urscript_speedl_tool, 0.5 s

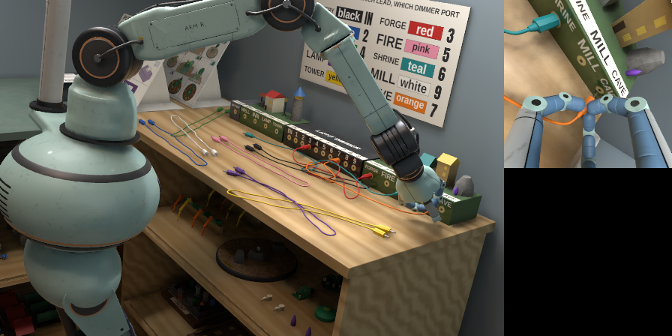R 473 505 1231, 58 71 39, 78 -36 -51, 7, tips 0 -14 133, 7 4 130, -11 8 133. Base. Camera 539, 4 34 94, 99 -11 0

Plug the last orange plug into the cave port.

speedl(in_tool([0.011, 0.006, 0.013, -0.05, 0.11, 0.00]), a=5)
rq_move(255)
set_thumb([0.000, 0.000, 0.000])
set_index([0.000, 0.000, 0.000])
set_middle([0.000, 0.000, 0.000])
set_base([0.000, 0.000, 0.000])
